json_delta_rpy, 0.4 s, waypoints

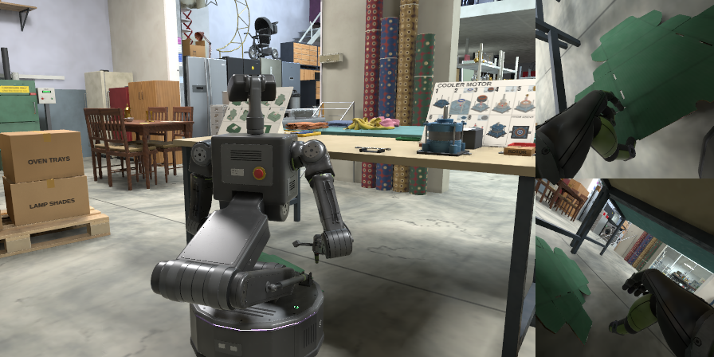R 334 -157 304, 53 16 -83, 82 16 56, 65, tips 15 4 126, 21 85 125, 4 85 125, -13 86 122, -28 90 109. L 360 227 254, -42 18 -89, -91 -8 41, 36, tips 15 -14 116, 16 -87 118, 6 -45 62, -10 -43 56, -22 -42 51. Base. Camera -1386 -593 968, 92 36 -18, 36 -93 -1

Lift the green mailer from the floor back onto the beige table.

{"right": {"position": {"x": -10.8, "y": 60.4, "z": -6.8}, "rotation": {"roll": 7.5, "pitch": 0.8, "yaw": -5.6}, "grip": 0.55, "thumb": {"thumb_x": 0.5, "thumb_y": 11.3, "thumb_z": -1.5}, "index": {"index_x": 0.0, "index_y": -8.8, "index_z": -0.5}, "middle": {"middle_x": 0.0, "middle_y": -5.9, "middle_z": -0.5}, "ring": {"ring_x": 0.0, "ring_y": -3.1, "ring_z": 0.0}, "little": {"little_x": -0.1, "little_y": -4.9, "little_z": 0.0}}, "left": {"position": {"x": 18.0, "y": -16.6, "z": 40.1}, "rotation": {"roll": 2.3, "pitch": 3.8, "yaw": 0.3}, "grip": 0.23, "thumb": {"thumb_x": 0.2, "thumb_y": -23.1, "thumb_z": -9.0}, "index": {"index_x": 2.1, "index_y": 31.0, "index_z": -7.7}, "middle": {"middle_x": 0.0, "middle_y": 0.0, "middle_z": -0.1}, "ring": {"ring_x": -0.1, "ring_y": -0.2, "ring_z": -0.1}, "little": {"little_x": 0.4, "little_y": 0.0, "little_z": -0.1}}, "base": {"forward": 0.1, "left": -0.2, "turn_left": 0.0}}
